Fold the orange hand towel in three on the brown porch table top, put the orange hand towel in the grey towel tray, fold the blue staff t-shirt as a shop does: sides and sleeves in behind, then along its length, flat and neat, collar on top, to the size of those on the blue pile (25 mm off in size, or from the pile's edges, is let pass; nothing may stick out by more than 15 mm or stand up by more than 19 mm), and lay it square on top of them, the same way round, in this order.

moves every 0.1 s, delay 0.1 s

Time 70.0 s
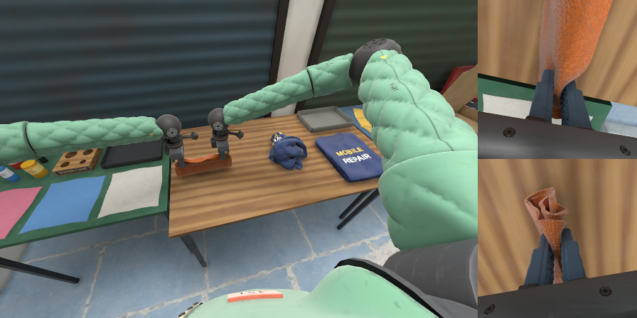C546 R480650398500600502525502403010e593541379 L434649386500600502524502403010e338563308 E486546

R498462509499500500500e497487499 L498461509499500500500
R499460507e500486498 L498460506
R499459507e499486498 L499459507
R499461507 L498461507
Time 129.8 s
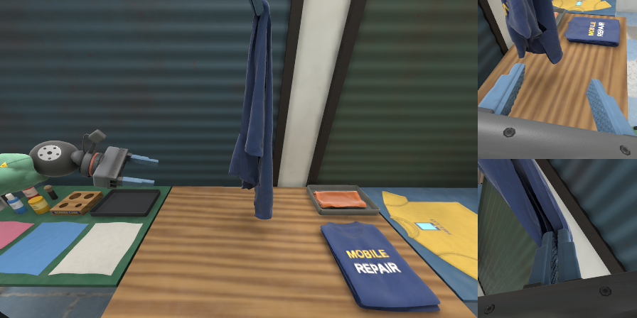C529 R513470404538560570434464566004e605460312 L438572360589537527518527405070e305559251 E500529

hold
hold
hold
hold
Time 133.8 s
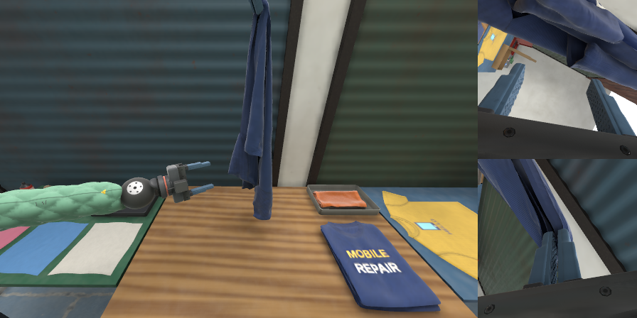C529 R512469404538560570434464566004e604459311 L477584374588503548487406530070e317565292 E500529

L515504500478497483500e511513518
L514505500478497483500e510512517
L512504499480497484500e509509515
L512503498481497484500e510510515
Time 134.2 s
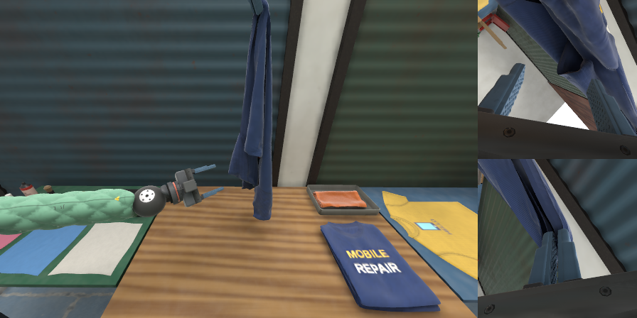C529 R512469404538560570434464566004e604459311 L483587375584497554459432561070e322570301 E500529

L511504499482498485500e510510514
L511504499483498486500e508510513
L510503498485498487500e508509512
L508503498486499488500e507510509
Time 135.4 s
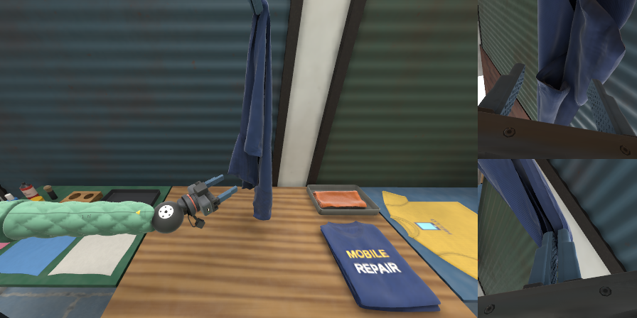C529 R512469404538560570434464566004e604459311 L492592374578490562438499578070e329576311 E500529

L501499498
hold
hold
L502498499506497504500
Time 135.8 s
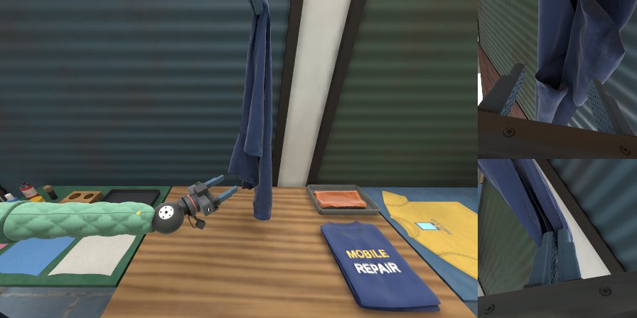C529 R512469404538560570434464566004e604459311 L492592374578490562438500578070e329577310 E500529

L503498500511493507500
L503498500513492508500e508496512
L503497499514493508497
L503497499514493508500
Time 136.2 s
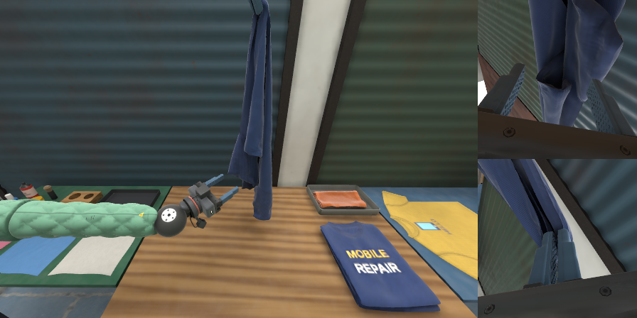C529 R512469404538560570434464566004e604459311 L492592375574488566433484572070e331576314 E500529

L502498499514493508500
L502498500513493507500e509500511
L503497500513493507500
L503497499514492508500
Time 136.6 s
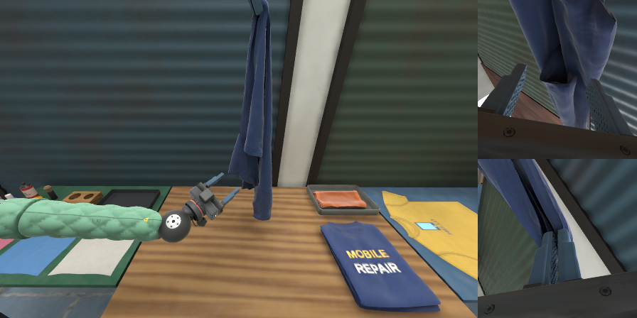C529 R512470404538560570434464566004e604459311 L492592375569482570429462559067e334575318 E500529

L503498499514492508500
L503498500513493508500
L502498500513493508497e510501510
L502498499513493508500
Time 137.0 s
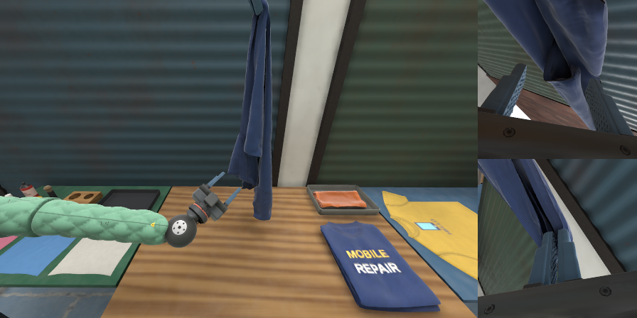C529 R512470404538560570434464566004e604459311 L493591375562474574429441539067e338577323 E500529

L503498499513493507500
L503498500514493508500
L503498500514493508500e508502509
L503497499513493507500
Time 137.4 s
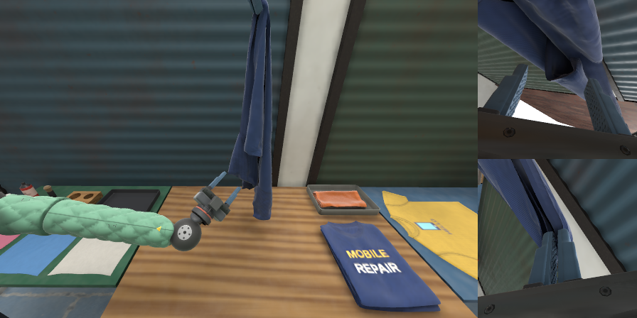C529 R512469404538560570434464566004e604459311 L494591376558466574433428520064e341578325 E500529

L503497499513493507500
L502498500514492508500
L502498500514492508497e507501508
L503498499513493508500
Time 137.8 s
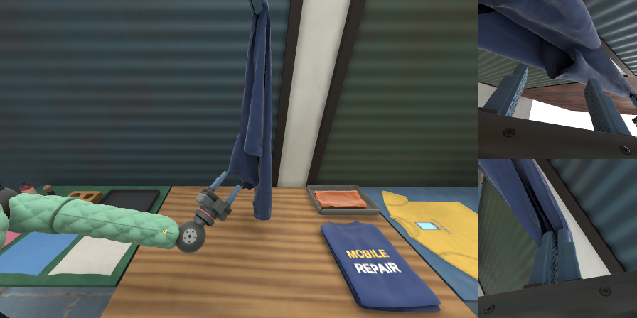C529 R512469404538560570434464566004e604459311 L494590376554457572443418494064e345579329 E500529

L503498499513493508500
L502498500514493508500e507501506
L503497500514493508500
L503497499513493508500
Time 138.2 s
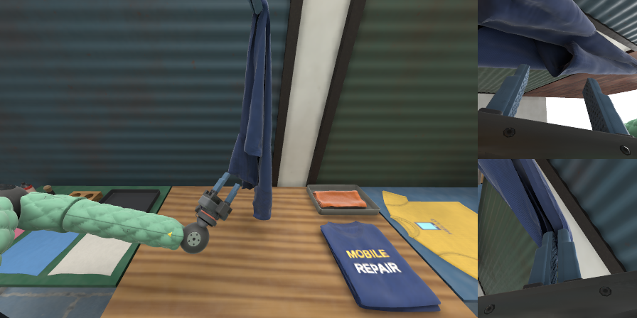C529 R512470404538560570434464566004e604459311 L495590376552448568455416471061e348579332 E500529

L502499499513492508500e507499507
L502498500511490508500
L504496501509488508500
L504496501507488508500
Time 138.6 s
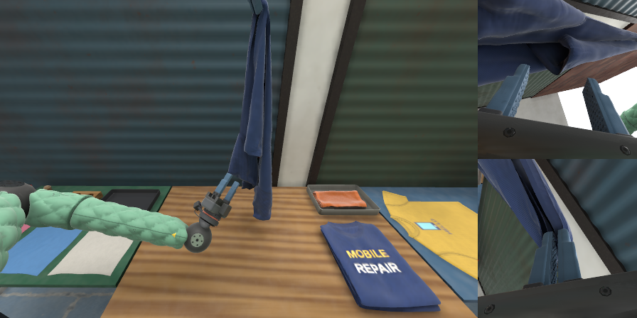C529 R512469404538560570434464566004e604459311 L495590377551443565468418453061e350579334 E500529

L503497501507487509500
L503497502507487509500e510500508
L504497502508487509497
L503496501508487508500
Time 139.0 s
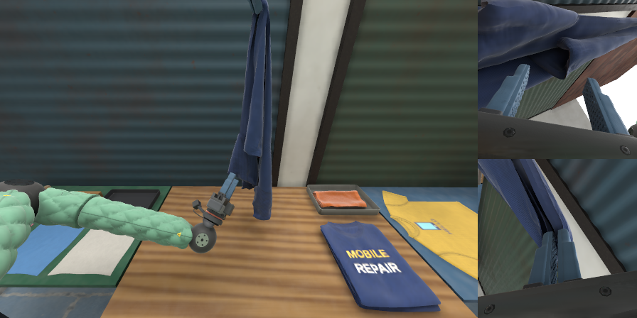C529 R512469404538560570434464566004e604459311 L496589378545442568492422438061e354579337 E500529

L503497501507487508500e511500509
L503497501507487509500
L504496501507487509500
L503496501508487508500
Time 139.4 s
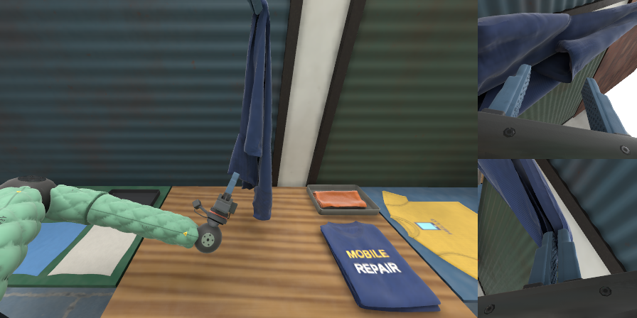C529 R512469404538560570434464566004e603459311 L497588379539439570516430430058e358580341 E500529

L503497501508487508500e511499509
L504497501508487509500
L504497502507487509500
L503497502507487508500
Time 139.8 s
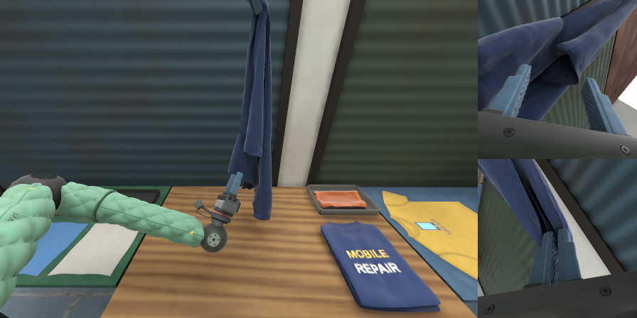C529 R512469404538560570434464566004e603459311 L498587380533436569536441428058e362579343 E500529

L503496501507488508500
L503496501507487509500e511499507
L503497501508487509500e512497508
L504497501508487509500
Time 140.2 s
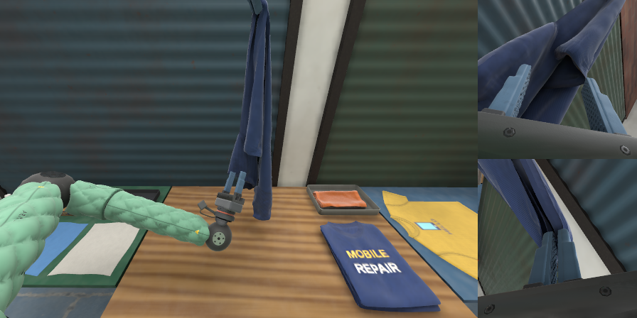C529 R512469403538560570434464566004e603459311 L499586381528432568560457433058e367579347 E500529

L504496501507487508500
L503496501507487508500
L503497501508488509500e510497506
L503497501508487509500
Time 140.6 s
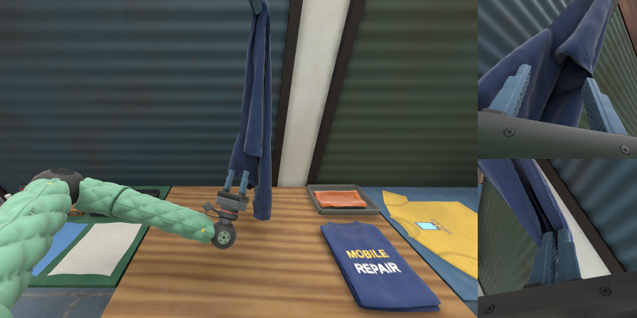C529 R512469403538560570434464566004e603459311 L500585383524428565577473442058e371578349 E500529

L503497501507487509500
L503497501507487508500e505508502
L503496501508487508497e502515499
L503497501508487509500e501512499
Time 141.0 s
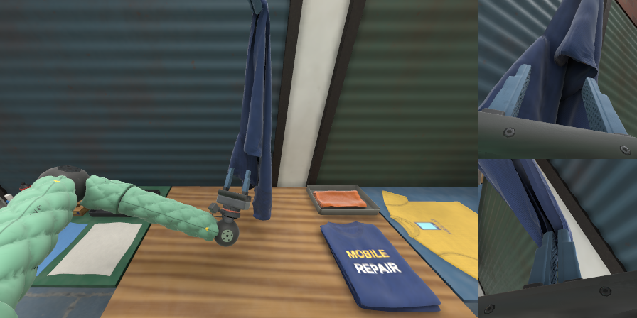C529 R512469403538560570434464566004e603459311 L501584384521424562588488455058e373578350 E500529

L502497502508487509500
L503497501507488509500
L503497501507488509500e509495505
L503496501508487508500
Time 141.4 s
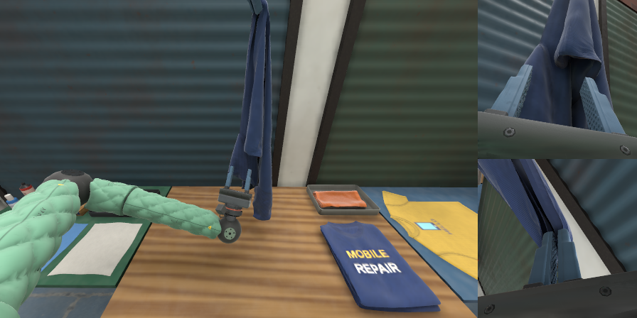C529 R512470403538560570434464566004e603459311 L502584385520420557596505473055e374581351 E500529

L503496501507488508500e505506501
L502498500504493505500e499510498
hold
L500498499
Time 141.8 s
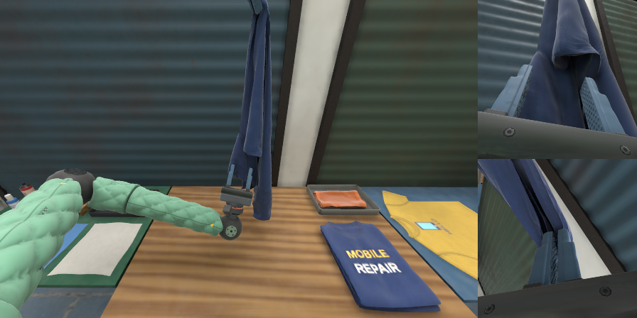C529 R512469403538560570434464566004e603459311 L502583386520417552598517490055e375581351 E500529

hold
hold
hold
hold
L501498500
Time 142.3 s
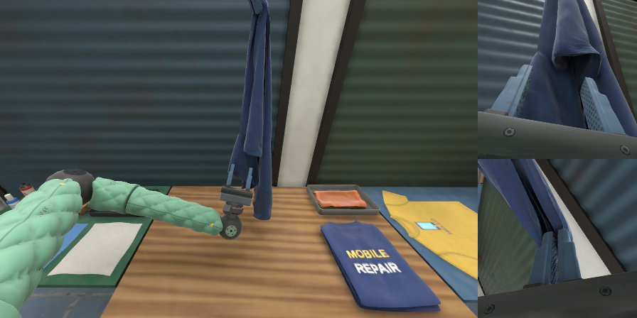C529 R512469403538560570434464566004e603459311 L502583386520417552598517490055e375581351 E500529

L504492505
L507485510500500500497
L508481512e507491505
L508481512e506489505
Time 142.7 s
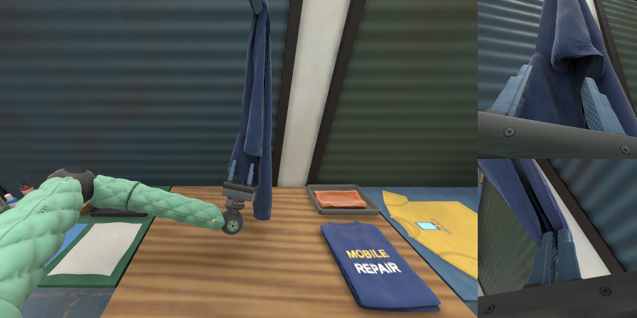C529 R512469403538560570434464566004e603459311 L505578390520417552598517490054e377578352 E500529

L508481512e507490505
L506481510
L505479510
L504481509
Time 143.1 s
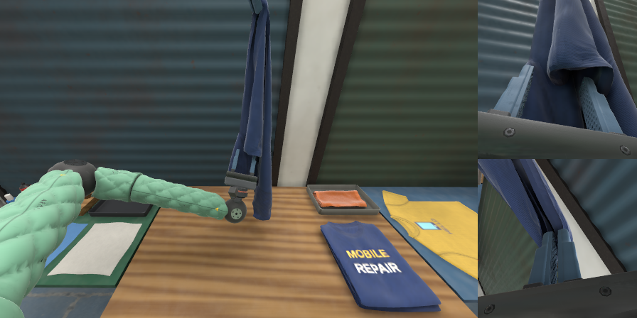C529 R512469403538560570434464566004e603459311 L507570395520417552598517490052e378574353 E500529

L503489505
hold
L501498499
hold
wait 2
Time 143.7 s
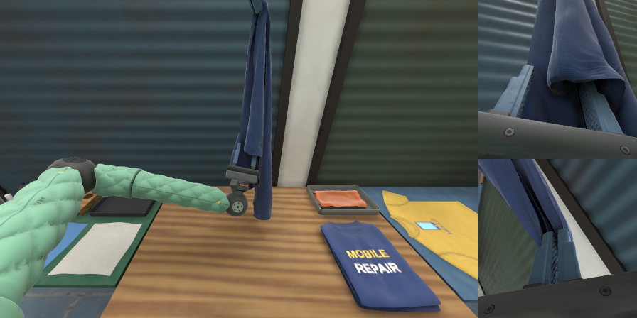C529 R512469403538560570434464566004e603459311 L508567397520417552598517490052e378572354 E500529

L500498498500500500489
hold
hold
L501499499
L501499499500500500489
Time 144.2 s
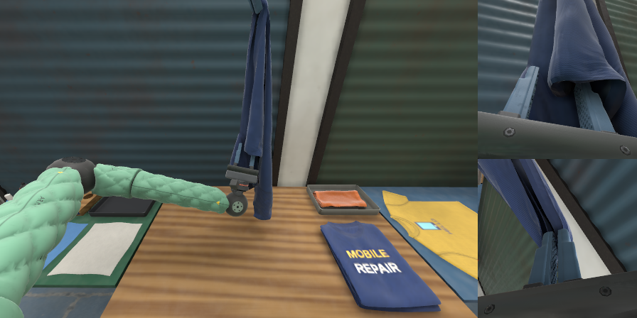C529 R512469403538560570434464566004e603459311 L508567397520417552598517490041e378572354 E500529

hold
hold
hold
L501499498500500500489
hold
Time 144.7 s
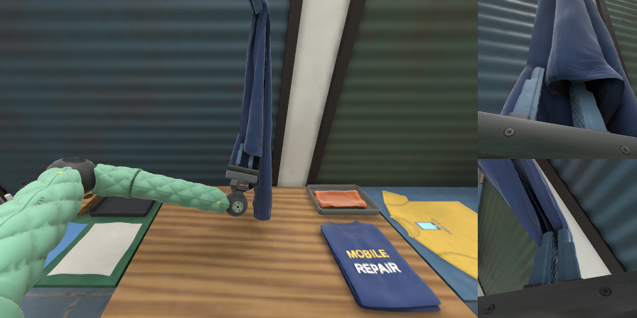C529 R512469403538560570434464566004e603459311 L508567397520417552598517490019e378572354 E500529

hold
hold
L500498499500499500491
hold
L501499499501500500497
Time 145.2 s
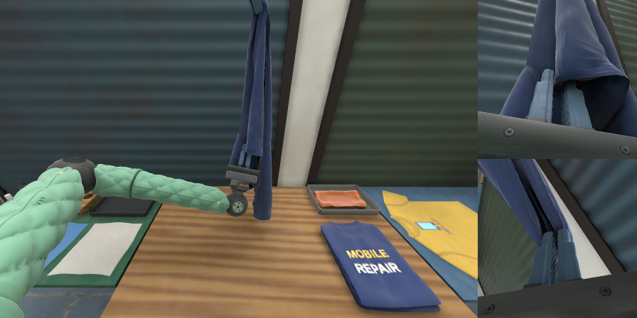C529 R512469403538560570434464566004e603459311 L508567397519417553598517490010e378573354 E500529

hold
L501498498500500501505
hold
L500498498500500500495
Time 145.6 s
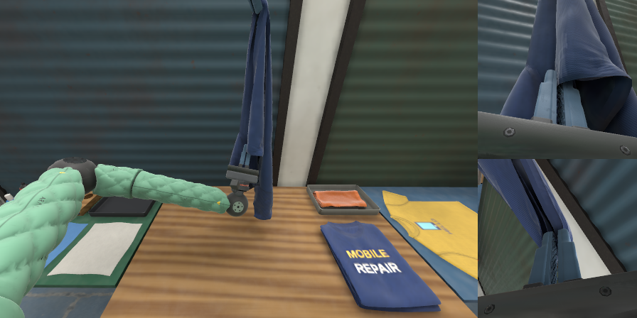C529 R512469403538560570434464566004e603459311 L508567397520417552598517490004e378572354 E500529

L500499499500500500497
hold
hold
L501498498500500500504
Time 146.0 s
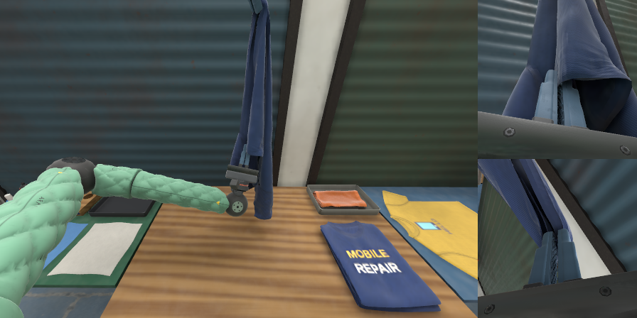C529 R512469403538560570434464566004e603459311 L508567397520417552598518490003e378572354 E500529

Le504498502
L501499499500500500495
hold
hold
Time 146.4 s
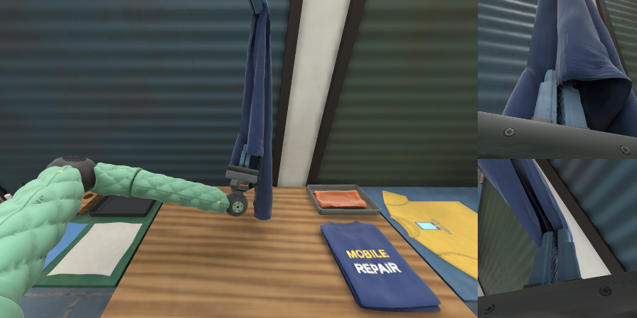C529 R512469403538560570434464566004e603459311 L508567397520417552598518490004e379571354 E500529

hold
hold
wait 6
B494502500
B481505501
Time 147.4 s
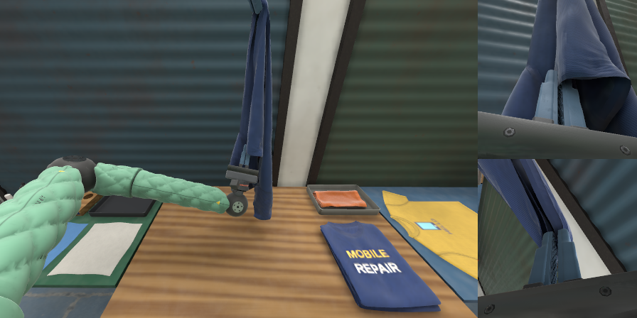C529 R512470403538560570434465566004e603459310 L508567397520417553598518490003e378571353 E500529

B467508501
L498494491 B456511501
B448513502
B447512503
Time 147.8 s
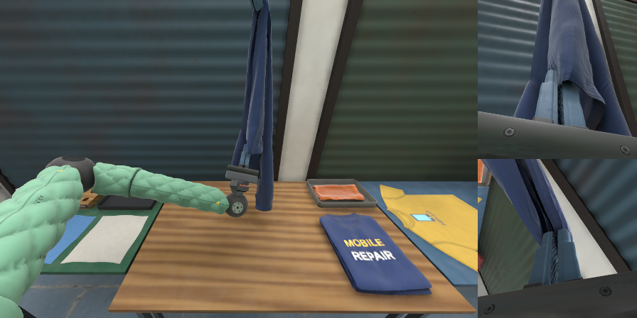C529 R512469401538560571434464566004e603458308 L507566395520417552598517490003e378571352 E500529

B452512501
B462510501
B475507501
B490503500
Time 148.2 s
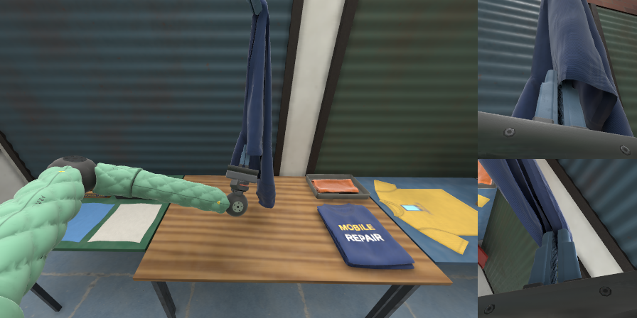C529 R512469405539559571434464566004e604460315 L508567399520417552598517490003e380572358 E500529

hold
R503499499
hold
hold
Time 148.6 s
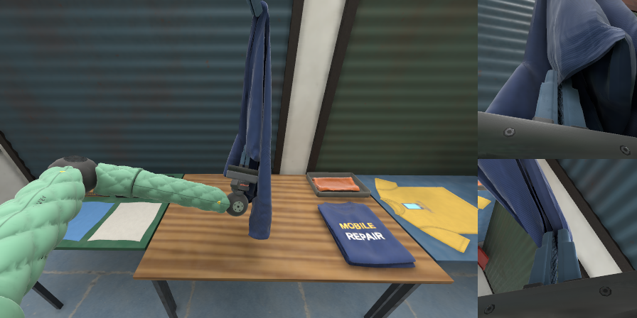C529 R512470404538560570434465566004e603459309 L508568397520417553598518490003e378571352 E500529

hold
hold
hold
hold
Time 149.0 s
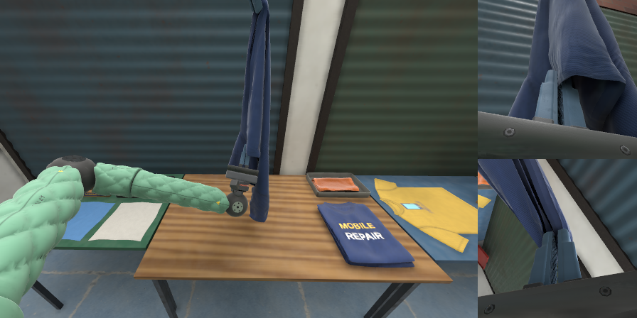C529 R512469403538559571434464566004e603459311 L508566397520417552598517490003e379571355 E500529

hold
hold
hold
hold
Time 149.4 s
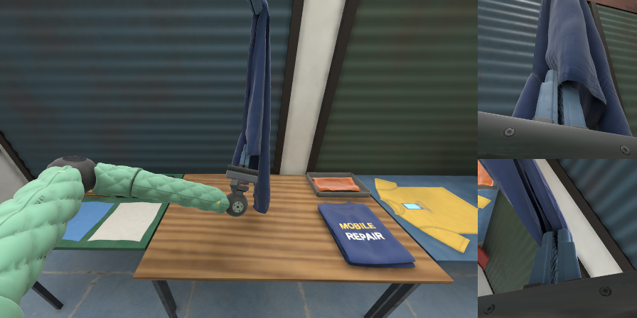C529 R512470403538560570434465566004e603459310 L508567397520417552598517490003e379571354 E500529

hold
hold
R497502509499500503500 L499498497498502494500
R494504517498499506500 L497496495495505489500
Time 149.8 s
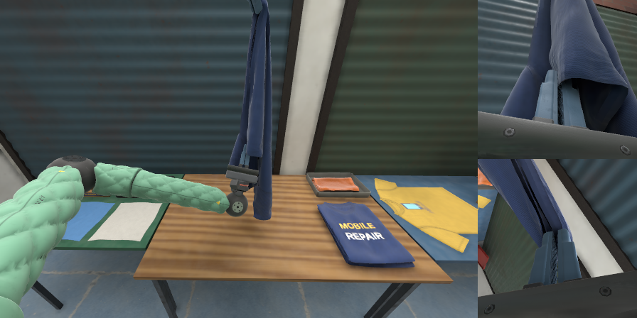C529 R512469404538560570434464566004e603459311 L507567397519417553598516490003e379571354 E500529

R493505521498499507500 L497495494494506487500
R492504520499498507500 L497495493495505486500e508515502
R492504518499498506500 L497495492495505486500
R493503517499499506500e491512518 L498494492495506487500
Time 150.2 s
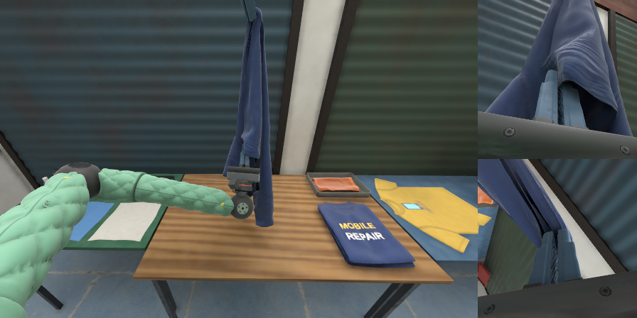C529 R508472413530566569437460566004e601463317 L506565395507419559598495481003e380577354 E500529

R493503517498499507500e490512518 L497494492495506487500e504527497
R492504518498499507500e491514518 L496494492495505486500e503536494
R492504519499499507500e491515519 L495495494495505487500e503530495
R492504519499498507500e491515519 L494494495495506487500e502521496
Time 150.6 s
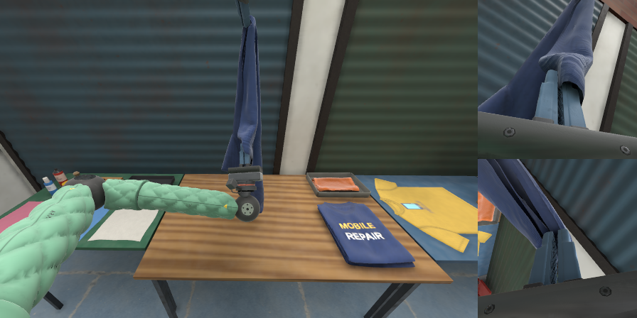C529 R504475423521571567440455566004e598468324 L504563392495425566592471474003e382590353 E500529

R493504518498498507500e490515518 L493493494495506487500e501525494
R493504518498499507500 L493493493494505486500e502532492
R492504517499499507500 L492493494495505486500e503527493
R492504516499498507500 L492493494495506487500e502519494
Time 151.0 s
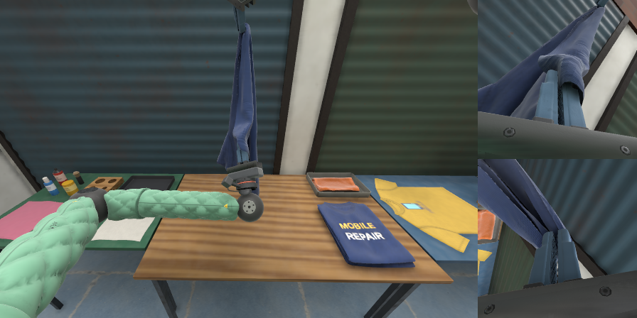C529 R501477431513575565443451567004e596471327 L501561390487432572583452470003e382598350 E500529

R493504517498499507500 L493493494495506487500e503525492
R493503517498499507500 L493493494495505487500e505532490
R493504517499498507500 L492491495495505487500e505525492
R493504516499498507500 L492489495495505487500
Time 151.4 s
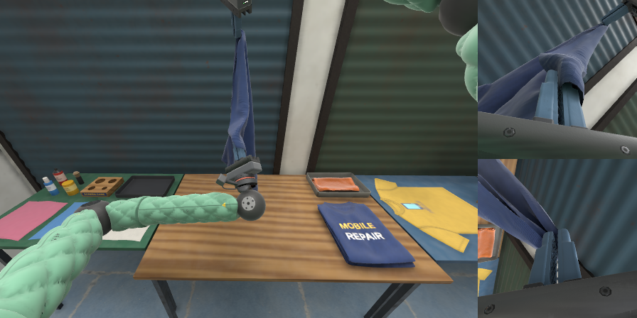C529 R497480439503578563447448567004e593476333 L497558388481442579569435468003e384609347 E500529

R493504515498499507500 L493488495495505487500
R492503514498499507500 L493488494495506486500
R493504514499499506500 L493487495495505486500
R493504515499499507500 L492487495495505487500
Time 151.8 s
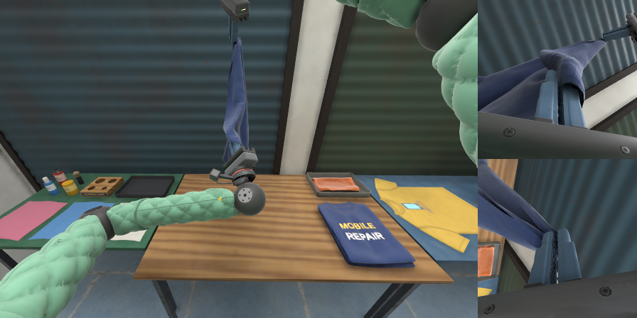C529 R494482447494579560451445568004e590481337 L493553387477453585551420469003e386614346 E500529

R492503515499499507500 L493487495495506487500e508518494
R492504515498499507500 L493486494495506487500e513527491
R492504513498498507500 L493486495494505487500e514522494
R493504511499498507500 L492484496495505487500
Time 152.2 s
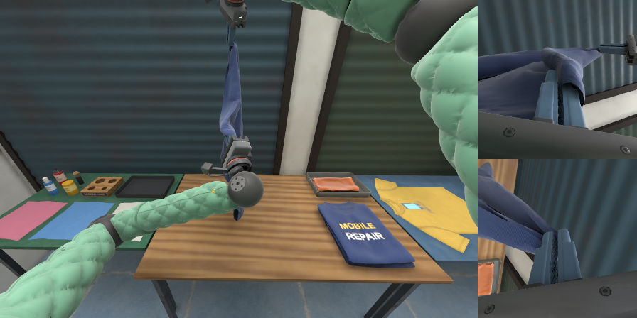C529 R490485454484580558456442568004e587486342 L490548385476465591531409473003e391621344 E500529

R494504510499499507500 L493482496495505486500
R493504511498499507500 L493483495495505486500
R493503511498499507500 L493483495495505487500
R492504511499499507500e483515512 L492483496495506487500
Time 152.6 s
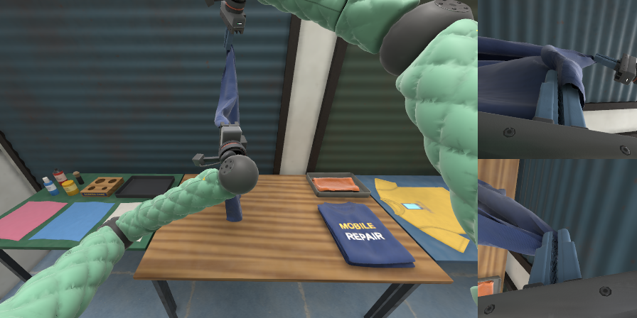C529 R487487460475580555460440569004e584491346 L486541384478478595510403480003e397625345 E500529

R492504511499499507500e484515511 L492483496495506487500
R493503510498499507500e483516512 L493482495495505487500
R493503508498498507500e484517512 L493481496494505486500
R493504507499498507500e485517511 L493481497494505487500
